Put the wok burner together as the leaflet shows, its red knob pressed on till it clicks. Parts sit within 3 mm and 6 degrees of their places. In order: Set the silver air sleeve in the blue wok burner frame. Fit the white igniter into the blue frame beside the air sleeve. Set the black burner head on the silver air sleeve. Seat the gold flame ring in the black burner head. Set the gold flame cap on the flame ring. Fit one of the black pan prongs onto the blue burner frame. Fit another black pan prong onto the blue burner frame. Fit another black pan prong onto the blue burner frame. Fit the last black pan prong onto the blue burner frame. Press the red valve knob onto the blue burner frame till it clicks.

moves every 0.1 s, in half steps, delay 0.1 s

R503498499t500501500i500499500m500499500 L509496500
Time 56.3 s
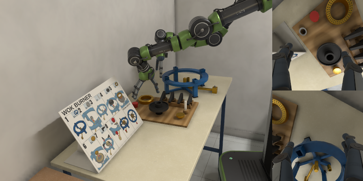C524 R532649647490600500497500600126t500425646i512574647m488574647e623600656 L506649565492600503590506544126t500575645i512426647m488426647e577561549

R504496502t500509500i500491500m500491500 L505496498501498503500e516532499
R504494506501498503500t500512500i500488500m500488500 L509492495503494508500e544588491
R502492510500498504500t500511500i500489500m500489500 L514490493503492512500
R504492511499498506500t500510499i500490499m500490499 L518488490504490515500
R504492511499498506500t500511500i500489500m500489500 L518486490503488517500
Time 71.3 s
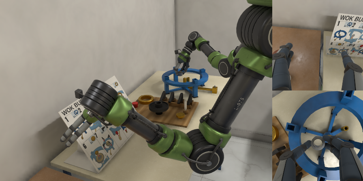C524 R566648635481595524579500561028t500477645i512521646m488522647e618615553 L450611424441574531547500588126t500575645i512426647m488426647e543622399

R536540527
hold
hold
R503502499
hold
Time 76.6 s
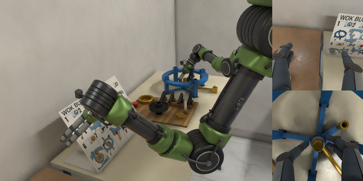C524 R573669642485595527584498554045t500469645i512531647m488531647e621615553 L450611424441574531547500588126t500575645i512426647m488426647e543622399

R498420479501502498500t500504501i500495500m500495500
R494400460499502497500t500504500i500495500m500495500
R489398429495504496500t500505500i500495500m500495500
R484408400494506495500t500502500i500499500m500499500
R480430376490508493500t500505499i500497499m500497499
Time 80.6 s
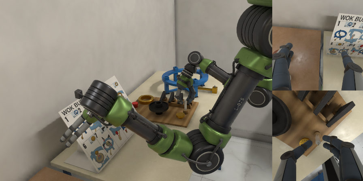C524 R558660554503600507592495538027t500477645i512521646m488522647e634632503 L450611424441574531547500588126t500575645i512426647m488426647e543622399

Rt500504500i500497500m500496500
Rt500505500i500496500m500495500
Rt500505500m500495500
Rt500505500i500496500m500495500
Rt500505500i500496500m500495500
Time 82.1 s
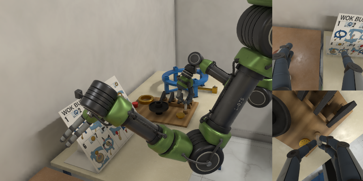C524 R558661554503600506592495538003t500491645i512513646m488508646e634632503 L450611424441574531547500588126t500575645i512426647m488426647e543622399

Ri500493498
hold
hold
R503480499i500492497
R502460501t500507497
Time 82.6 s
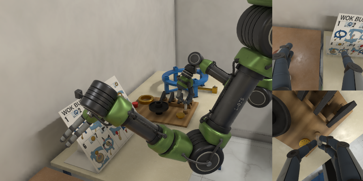C524 R558661554503600506592495538002t500491645i512513646m488508646e634632503 L450611424441574531547500588126t500575645i512426647m488426647e543622399

R504436506t500508497m500495498
R506420516500502500500i500492497
R511412543500506500500
R519408575500510500500i500491497
R526418607500516500500
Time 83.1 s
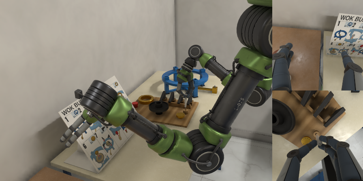C524 R559650556503600507593495537002t500491645i512512646m488508646e630632506 L450611424441574531547500588126t500575645i512426647m488426647e543622399

R532432631500518500500
R535448644500520500500t500509496i500491496m500494497
R538460652501522498500
R539470654501522498500i500490496
R538478656501524498500m500495498
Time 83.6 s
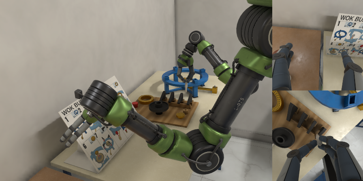C524 R564638579503600506596495527001t500491645i512512646m488507646e621628522 L450611424441574531547500588126t500575645i512426647m488426647e543622399

R538484658500522500500
R538488658502522501500
R538490658502522501500
R538494656503524499500
R538498656503524499500
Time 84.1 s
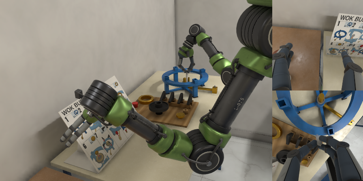C524 R570635609504600505599495512001t500491645i512512646m488507645e617621541 L450611424441574531547500588126t500575645i512426647m488426647e543622399

R538502656503522499500
R537510655502522501500
R537518655502522501500
R535532650502522501500
R533544638502520501500
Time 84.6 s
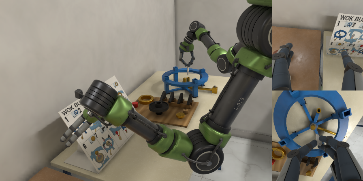C524 R577636639505600504600495497001t500491645i512512646m488507645e617610559 L450611424441574531547500588126t500575645i512426647m488426647e543622399

R527558609503516499500
R520564575
R510552540503506499500
Ri500489496m500497499
hold
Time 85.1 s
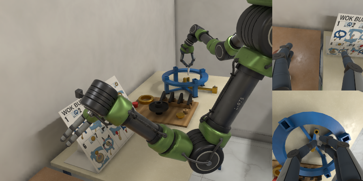C524 R582646660506600503599494487001t500491645i512512646m488506645e618598572 L450611424441574531547500588126t500575645i512426647m488426647e543622399

hold
R501500498502500501500
hold
hold
R497502497501500498500
R495506496502500495500
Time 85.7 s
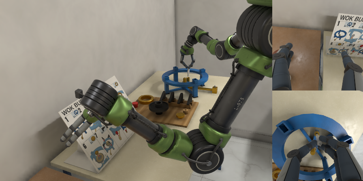C524 R582648660506600504599495487001t500491645i512512646m488507646e618598572 L450611424441574531547500588126t500575645i512426647m488426647e543622399

R494510495
R495512496
R497512497501500498500
R499512497
R501514498
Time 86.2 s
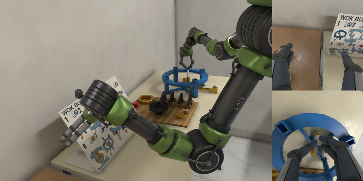C524 R581650660508600505599492487001t500491645i512512646m488507646e617598571 L450611424441574531547500588126t500575645i512426647m488426647e543622399

R501514498
R501514498
R501514498
R501514498
R501514498
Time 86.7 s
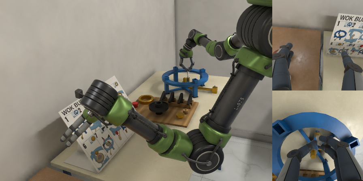C524 R581653660509600505599492487001t500491645i512512646m488507646e617598571 L450611424441574531547500588126t500575645i512426647m488426647e543622399

R502514496
R502512496
R502510496
R501506498t500506498i500492497m500498500
Rt500502499i500498499m500499500
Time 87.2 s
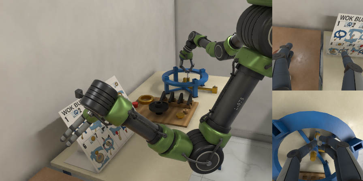C524 R581656660509600505599492487001t500491645i512512646m488507646e617598571 L450611424441574531547500588126t500575645i512426647m488426647e543622399

R501500498t500499500i500501500m500501500
Rt500498500i500502500m500502500
Rt500497500i500503500m500504500
Rt500495500i500504500m500506500
Rt500492500i500507500m500511500
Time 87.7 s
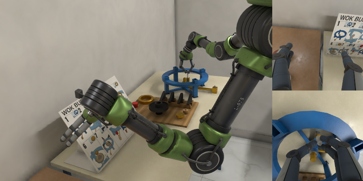C524 R581656660509600505599492487005t500489645i512515647m488508646e617598571 L450611424441574531547500588126t500575645i512426647m488426647e543622399

Ri500505500m500510501
Ri500501500m500506501
hold
hold
Rt500499500
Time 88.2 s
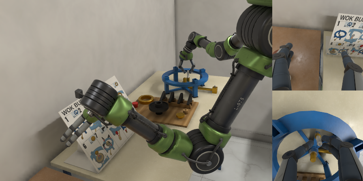C524 R581656660509600505599492487021t500481645i512519647m488519647e617598571 L450611424441574531547500588126t500575645i512426647m488426647e543622399

hold
hold
hold
hold
R502496496
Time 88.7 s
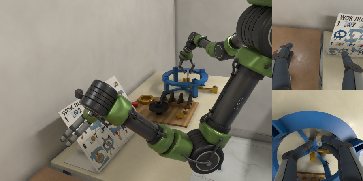C524 R581656660509600505599492487021t500480645i512519647m488519647e617598571 L450611424441574531547500588126t500575645i512426647m488426647e543622399

R500496496
hold
hold
hold
hold
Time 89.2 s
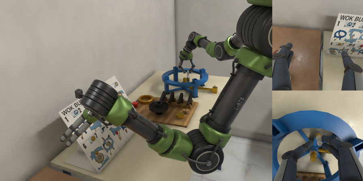C524 R581656660509600505599492487021t500480645i512519647m488519647e617598571 L450611424441574531547500588126t500575645i512426647m488426647e543622399

R502494496
R502474496
R500452491500498500500t500495500i500505500m500505500
R488432473503492499500t500487500i500513500m500513500
R473424448504486500500t500484500i500516500m500516500
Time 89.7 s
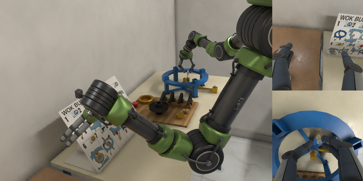C524 R581653659509600505599492487026t500478645i512521647m488521647e617599570 L450611424441574531547500588126t500575645i512426647m488426647e543622399

R454432417508476502500
R441446394510470502500
R432464374512464503500
R429480366512462503500
R426492363512460503500
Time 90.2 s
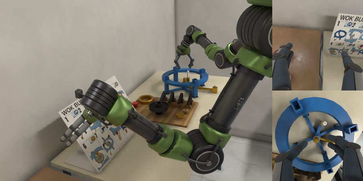C524 R572642646507599512600493501054t500464645i512535647m488535647e615608561 L450611424441574531547500588126t500575645i512426647m488426647e543622399

R426500363512460503500
R426506363511458505500
R426512365513460506500
R426516365512460508500
R426518365512460508500
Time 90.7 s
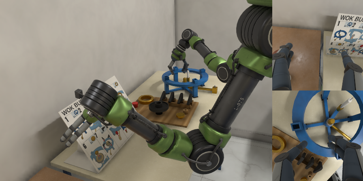C524 R558642621500598521596494526054t500464645i512535647m488535647e613619543 L450611424441574531547500588126t500575645i512426647m488426647e543622399

R427518366509460509500
R427520366509460509500
R427520366508460510500
R427520366508458510500
R429520366508458510500
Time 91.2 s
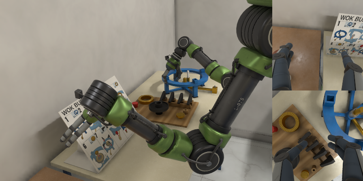C524 R544646596489596527587496550054t500464645i512535647m488535647e615626528 L450611424441574531547500588126t500575645i512426647m488426647e543622399

R428520368508458512500
R428522368508460512500
R430520373508462512500
R441518389506466511500
R453514410505472509500
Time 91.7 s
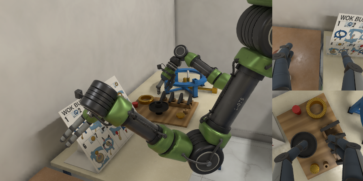C524 R528650569474593527569498572054t500464645i512535647m488535647e618629515 L450611424441574531547500588126t500575645i512426647m488426647e543622399

R469508442501482507500
hold
hold
R500500496
hold
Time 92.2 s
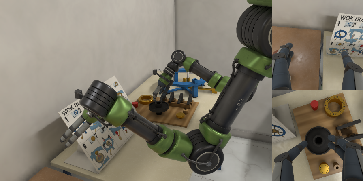C524 R523652559468591526562499579054t500464645i512535647m488535647e619630513 L450611424441574531547500588126t500575645i512426647m488426647e543622399

hold
hold
hold
R504500502
R503500503
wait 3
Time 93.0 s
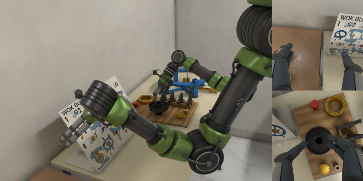C524 R522652559468591525561500579054t500464645i512535647m488535647e619630513 L450611424441574531547500588126t500575645i512426647m488426647e543622399

R505520502
R505542504500498500500
R505556502
R504556502
R504546502
R502534501
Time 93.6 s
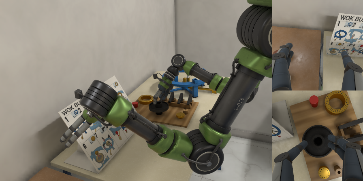C524 R523658560468591525561500579054t500464645i512535647m488535647e620630512 L450611424441574531547500588126t500575645i512426647m488426647e543622399

R503522499
R503510499
hold
Rt500504500i500496500m500496500
Rt500505500i500495500m500495500
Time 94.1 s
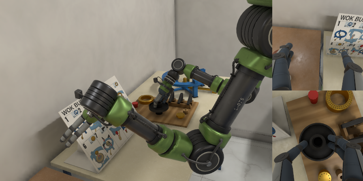C524 R523663560468591525561500579054t500464645i512535647m488535647e621630512 L450611424441574531547500588126t500575645i512426647m488426647e543622399

Ri500495500m500495500
Rt500505500i500495500m500495500
Rt500504500i500495500m500495500
Rt500504500i500495500m500495500
Rt500504500i500495500m500495500
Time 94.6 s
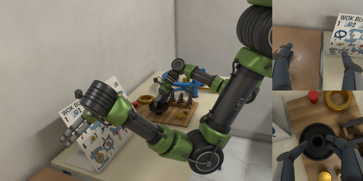C524 R523663560468591525561500579041t500470645i512529647m488529647e621630512 L450611424441574531547500588126t500575645i512426647m488426647e543622399

Rt500499500i500495500m500495500
Rt500499500i500499500m500495500
Rt500511497i500492498m500492498
Rt500523493i500484495m500485495
Rt500531487i500477491m500478491
Ri500478492
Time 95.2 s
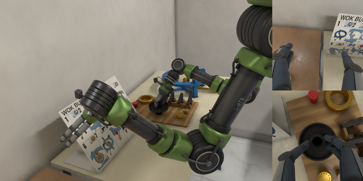C524 R523663560468591525561500580033t500473645i512524646m488523647e621630512 L450611424441574531547500588126t500575645i512426647m488426647e543622399

Ri500477492m500478492
hold
hold
R505474504
R508446510502502501500
R519416531501506503500
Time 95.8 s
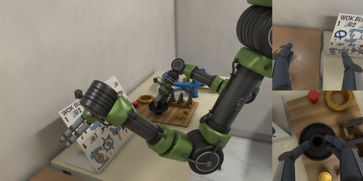C524 R523663560468591525561500579032t500474644i512524646m488523646e621630512 L450611424441574531547500588126t500575645i512426647m488426647e543622399

R535394553501510503500
R556392580499516502500
R570402602500520500500
R580420618500522500500
R585438627501524498500
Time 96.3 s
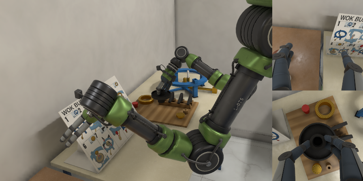C524 R531646573469591527567500574032t500474644i512525647m488523647e618629518 L450611424441574531547500588126t500575645i512426647m488426647e543622399

R587450632502526501500
R586460634502526501500
R588466635502526501500
R588470635501526498500
R590474636501526498500
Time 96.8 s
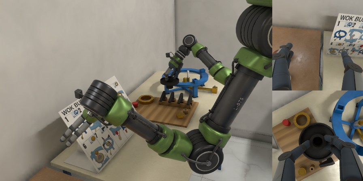C524 R545639595473591531577501564032t500474644i512525647m488523647e618627526 L450611424441574531547500588126t500575645i512426647m488426647e543622399

R590478636501526498500t500528489i500476491m500477491
R590484636502526501500
R590490634502526501500
R588500630502526501500
R584512624503524499500
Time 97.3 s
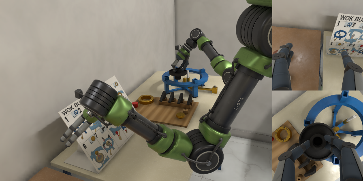C524 R561636622479591535587500550032t500474644i512525647m488523647e619623539 L450611424441574531547500588126t500575645i512426647m488426647e543622399

R568528602503520499500
R551538572503514499500
R528532539
R515516516
hold
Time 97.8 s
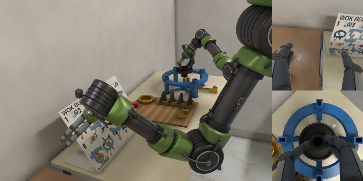C524 R573642641484591538592500539032t500474644i512525647m488523647e622619548 L450611425441574531547500588126t500575645i512426647m488426647e543622399

R503494497500502500500
hold
hold
hold
hold
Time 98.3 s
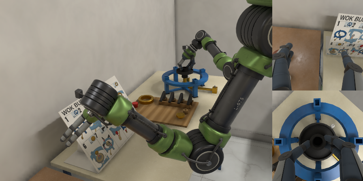C524 R574644642485591538592500538032t500474644i512525647m488523647e622619548 L450611424441574531547500588126t500575645i512426647m488426647e543622399

hold
R501490494502500501500
R500488491
hold
hold
hold
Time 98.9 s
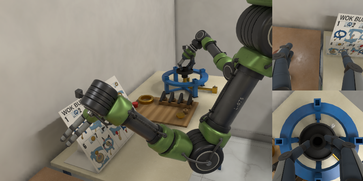C524 R573643641484591538592500538032t500474644i512525647m488523647e622619548 L450611425441574531547500588126t500575645i512426647m488426647e543622399

hold
R502492496
R500496496501500498500
R500500496
R501504494502500496500
R502508495
R502508495
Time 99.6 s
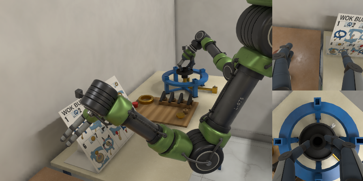C524 R573645641486591538592499538032t500474644i512525647m488523647e622619547 L450611425441574531547500588126t500575645i512426647m488426647e543622399

R502508496
R502508496
R500508496
R500508496
R502508496
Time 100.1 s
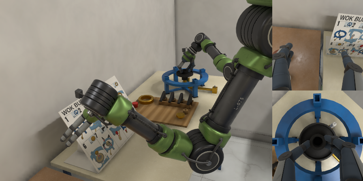C524 R573648641486591538592498538032t500474644i512525647m488523647e622619546 L450611425441574531547500588126t500575645i512426647m488426647e543622399

R502508496
R502508495
R502508495
R502508495
R502504496
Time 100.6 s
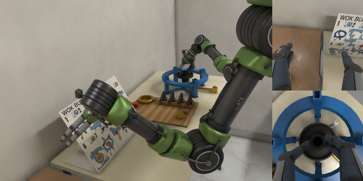C524 R573651641486591538592498538032t500474644i512525647m488523647e622620546 L450611425441574531547500588126t500575645i512426647m488426647e543622399

R501506498t500522492i500480493m500481493
Rt500509498i500492498m500492498
Rt500499500i500501500m500501500
Rt500498500i500502500m500502500
Rt500497500i500503500m500503500
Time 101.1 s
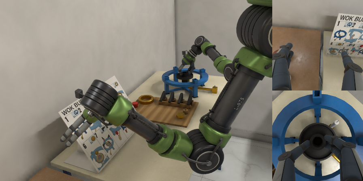C524 R573652641486591539592498538036t500472645i512526647m488525647e622620545 L450611424441574531547500588126t500575645i512426647m488426647e543622399

R502500496t500497500i500504500m500504500
R501498498t500493500i500507500m500508500
Rt500495501
hold
hold
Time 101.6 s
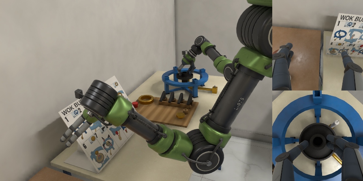C524 R573652641486591539592498538051t500465646i512534647m488534647e622620546 L450611424441574531547500588126t500575645i512426647m488426647e543622399

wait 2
R501476498
R495452496t500496500i500504500m500504500
R480430486498502499500t500488500i500512500m500512500
R457426474496504498500t500480500i500520500m500520500
R426440455492506498500t500475500i500525500m500525500
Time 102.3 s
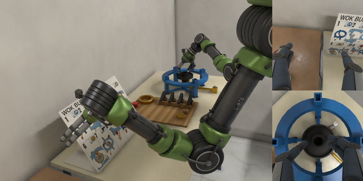C524 R572647641486591539592498538059t500461646i512538647m488538647e622619546 L450611424441574531547500588126t500575645i512426647m488426647e543622399

R400464439490508498500t500479499i500521499m500521499
R379490427488508497500t500487499
R371512421488510497500
R369526420488510497500m500502500
R369538420487510499500
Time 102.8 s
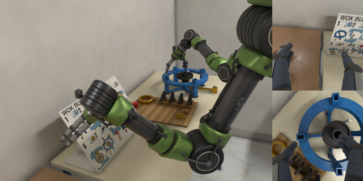C524 R555641630490594534594498534113t500434645i512564647m488564647e614618545 L450611424441574531547500588126t500575645i512426647m488426647e543622399

R370544423487510499500
R370548423487508499500
R372550424487508499500
R372554424487508499500
R375556423487510499500
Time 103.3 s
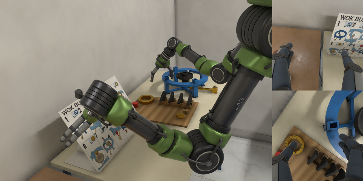C524 R530649616494596526596499528114t500434645i512565646m488565647e604617541 L450611424441574531547500588126t500575645i512426647m488426647e543622399

R379558427489510499500
R399556438491508500500
R423552452493506501500
R453536468
hold
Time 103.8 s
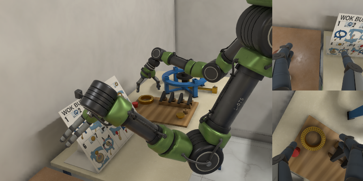C524 R508660603496598520598499522114t500434645i512565646m488565647e593613539 L450611424441574531547500588126t500575645i512426647m488426647e543622399

hold
hold
hold
hold
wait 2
R503500503
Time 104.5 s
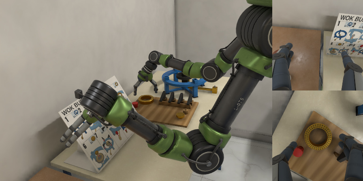C524 R505663601496598519598500521114t500434645i512565646m488565647e591612539 L450611424441574531547500588126t500575645i512426647m488426647e543622399

hold
hold
R502500501
hold
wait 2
R504518500498500499500
